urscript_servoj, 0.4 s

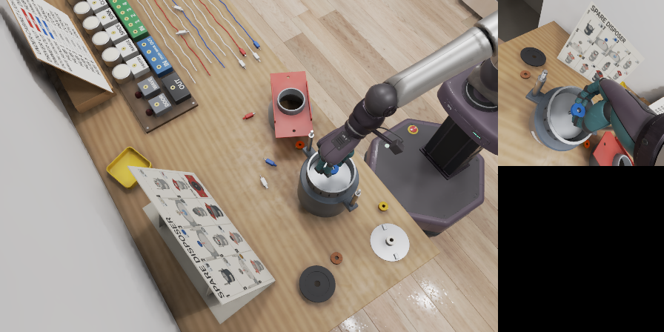R joints -4 24 -12 89 16 32 -16, 635 -26 191, 0 0 -100, 100 0 0, 25, tips 14 25 124, 23 64 126, 6 66 125, -10 43 56, -22 42 51. Torso joints 594. Base. Camera 1023 260 1207, -18 -37 -91, -85 53 -5
servoj([-0.0640, 0.4122, -0.2061, 1.5505, 0.2741, 0.5595, -0.2863])
rq_move(189)
set_thumb([0.014, 0.025, 0.124])
set_index([0.023, 0.064, 0.126])
set_middle([0.006, 0.066, 0.125])
set_ring([-0.010, 0.043, 0.056])
set_little([-0.022, 0.042, 0.051])
set_torso([0.594])
set_base([0.000, 0.000, 0.0000])

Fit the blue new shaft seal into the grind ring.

servoj([-0.0623, 0.4199, -0.2032, 1.5520, 0.2770, 0.5502, -0.2887])
rq_move(229)
set_thumb([0.015, 0.041, 0.120])
set_index([0.023, 0.057, 0.124])
set_middle([0.006, 0.058, 0.123])
set_base([0.000, 0.000, 0.0005])
